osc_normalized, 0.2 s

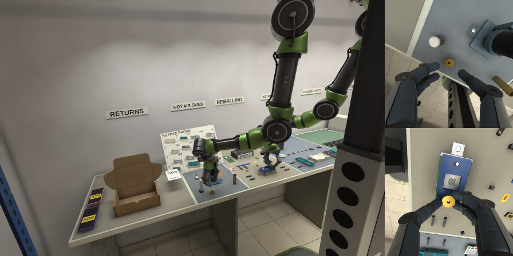R 381 -31 832, 1 -1 -100, 96 28 0, 16, tips 0 -19 145, 12 14 146, -12 13 146. L 337 420 857, 0 0 -100, 43 -90 0, 34, tips 0 26 146, 12 -25 147, -12 -25 147. Base. Camera -428 755 1411, 91 -30 -28, -32 -94 -7

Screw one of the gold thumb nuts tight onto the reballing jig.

[-0.002, 0.000, 0.000, -0.003, 0.005, -0.597, 0.99, 0.000, 0.000, 0.000, 0.000, 0.000, 0.000, 0.000, 0.000, 0.000, 0.000, 0.000, 0.000, 0.000, 0.000, 0.000, 0.46, 0.000, 0.000, 0.000, 0.000, 0.000, 0.000, 0.000, 0.000, 0.000, 0.000, 0.000, 0.000]
